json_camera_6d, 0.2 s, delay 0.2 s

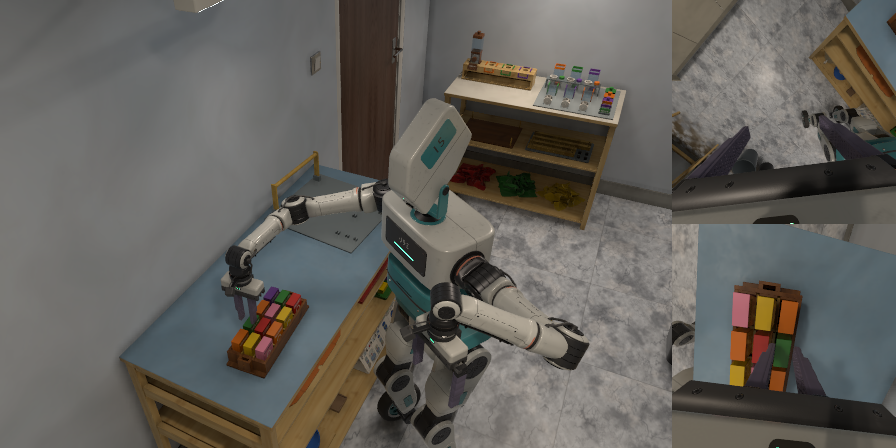R -288 304 1853, 2 79 61, -92 -23 32, 33. L 232 363 1328, 2 79 61, -48 -53 70, 128. Base. Camera 1481, -2 -79 -61
{"right": {"position": [-0.288, 0.304, 1.853], "rotation": [-0.389, 0.567, -0.726, -0.921, -0.226, 0.317], "gripper": 0.033}, "left": {"position": [0.232, 0.363, 1.328], "rotation": [-0.876, 0.311, -0.369, -0.482, -0.527, 0.699], "gripper": 0.128}, "base": [0.000, 0.000, 0.000]}

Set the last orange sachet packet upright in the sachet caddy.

{"right": {"position": [-0.281, 0.301, 1.866], "rotation": [-0.389, 0.571, -0.724, -0.921, -0.220, 0.321], "gripper": 0.033}, "left": {"position": [0.232, 0.363, 1.328], "rotation": [-0.876, 0.311, -0.369, -0.482, -0.527, 0.700], "gripper": 0.128}, "base": [0.000, 0.000, 0.000]}
